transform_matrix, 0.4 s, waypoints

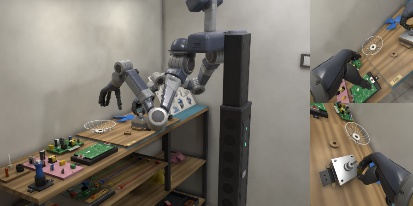R 467 16 909, 0 0 -100, 79 61 0, 11, tips 13 35 123, 23 60 125, 7 61 124, -10 40 60, -21 39 55. L 410 334 1041, 0 0 -100, -98 21 0, 96, tips 15 9 124, 21 -102 125, 4 -102 125, -12 -103 122, -27 -100 105. Base. Camera -680 1646 1476, 52 -82 -24, -85 -53 -2
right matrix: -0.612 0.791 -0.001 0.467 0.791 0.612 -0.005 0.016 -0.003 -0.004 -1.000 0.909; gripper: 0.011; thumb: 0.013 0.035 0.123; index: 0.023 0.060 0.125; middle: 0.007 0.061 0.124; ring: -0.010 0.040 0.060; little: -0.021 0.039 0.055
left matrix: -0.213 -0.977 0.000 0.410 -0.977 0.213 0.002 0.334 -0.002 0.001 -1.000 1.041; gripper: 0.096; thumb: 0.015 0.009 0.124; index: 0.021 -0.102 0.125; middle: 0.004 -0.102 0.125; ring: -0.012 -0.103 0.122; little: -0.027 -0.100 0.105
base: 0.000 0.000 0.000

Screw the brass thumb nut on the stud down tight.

right matrix: 0.218 0.976 0.003 0.468 0.976 -0.218 -0.005 0.016 -0.004 0.004 -1.000 0.909; gripper: 0.000; thumb: 0.018 0.052 0.117; index: 0.022 0.053 0.122; middle: 0.006 0.054 0.121; ring: -0.010 0.041 0.057; little: -0.021 0.040 0.053
left matrix: -0.210 -0.978 0.000 0.410 -0.978 0.210 0.003 0.334 -0.003 0.001 -1.000 1.041; gripper: 0.095; thumb: 0.015 0.008 0.124; index: 0.021 -0.103 0.125; little: -0.028 -0.102 0.104
